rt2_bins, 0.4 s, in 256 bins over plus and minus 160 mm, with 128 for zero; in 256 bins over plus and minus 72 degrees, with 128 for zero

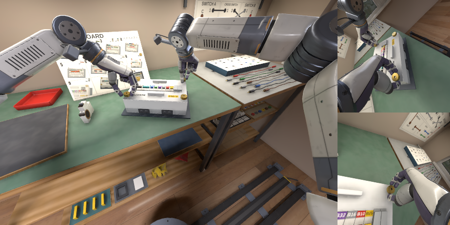R 660 -96 99, 0 0 -100, 89 -46 1, 26, tips 14 25 125, 23 66 125, 6 66 125, -10 43 56, -22 42 51. L 534 154 98, 0 1 -100, -24 97 1, 26, tips 16 -26 124, 24 -67 125, 7 -66 126, -10 -43 56, -22 -42 51. Base. Head -2 41. Camera 133 -3 337, 75 -3 -66, -4 -100 0

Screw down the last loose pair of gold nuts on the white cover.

0 128 129 128 128 128 206 183 129 128 128 128 129 128 128 129 128 128 126 133 127 127 130 128 128 128 128 128 206 184 128 127 128 128 127 128 128 125 128 128 130 133 128 129 131 128 128 128 128 128
